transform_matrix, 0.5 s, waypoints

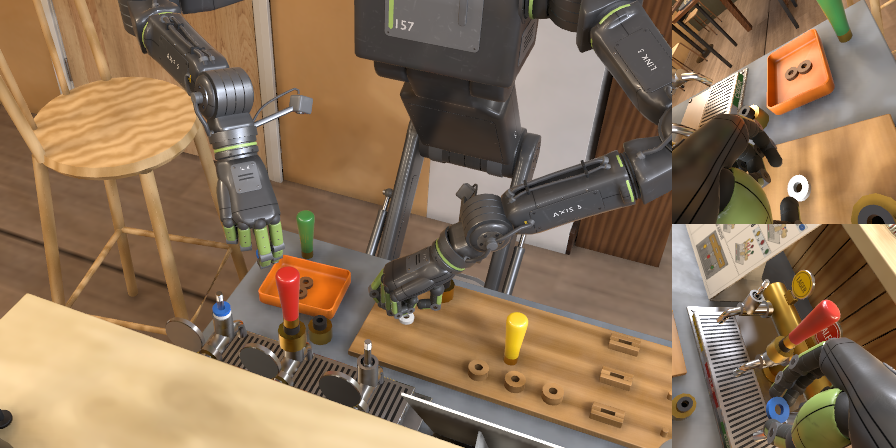R 546 -79 203, 0 0 -100, 74 67 0, 18, tips 15 29 124, 24 62 125, 6 63 126, -10 41 60, -21 40 54. L 424 92 35, -1 0 -100, -37 93 0, 18, tips 17 -24 107, 17 -70 108, 6 -44 74, -10 -40 66, -22 -39 59. Base. Camera 1284 384 985, -69 -33 -65, -42 91 -2
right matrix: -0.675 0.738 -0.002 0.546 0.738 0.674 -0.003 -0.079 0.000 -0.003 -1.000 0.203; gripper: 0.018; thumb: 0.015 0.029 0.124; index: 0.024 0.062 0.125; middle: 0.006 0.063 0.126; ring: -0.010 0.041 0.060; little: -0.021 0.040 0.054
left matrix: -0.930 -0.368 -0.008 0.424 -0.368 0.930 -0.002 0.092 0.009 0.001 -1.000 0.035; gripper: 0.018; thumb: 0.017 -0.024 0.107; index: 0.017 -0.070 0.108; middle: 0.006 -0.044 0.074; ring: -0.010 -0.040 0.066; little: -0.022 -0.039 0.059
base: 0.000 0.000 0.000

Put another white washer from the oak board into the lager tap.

right matrix: -0.674 0.739 0.001 0.546 0.739 0.674 -0.002 -0.079 -0.002 -0.001 -1.000 0.203; gripper: 0.004; thumb: 0.014 0.034 0.123; index: 0.024 0.061 0.125; middle: 0.007 0.058 0.124; ring: -0.010 0.042 0.059
left matrix: -0.927 -0.375 -0.010 0.425 -0.375 0.927 -0.002 0.092 0.010 0.002 -1.000 0.008; gripper: 0.016; thumb: 0.017 -0.027 0.106; index: 0.018 -0.067 0.108; ring: -0.010 -0.040 0.065
